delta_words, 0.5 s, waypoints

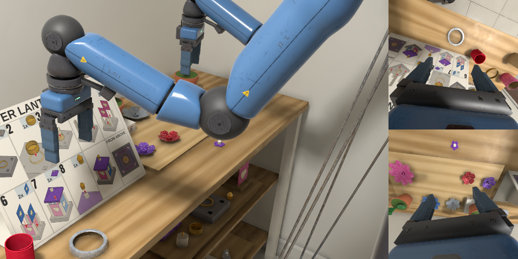R 20 480 1373, -1 100 3, -27 3 -96, 89. L -219 478 839, 0 100 0, -42 0 -91, 94. Base. Camera 720, 3 45 89, 100 -7 0

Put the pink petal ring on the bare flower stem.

R right 48 down 8 away 89 tipaway 9 ccw 55 tipright 4 close 65 L right 1
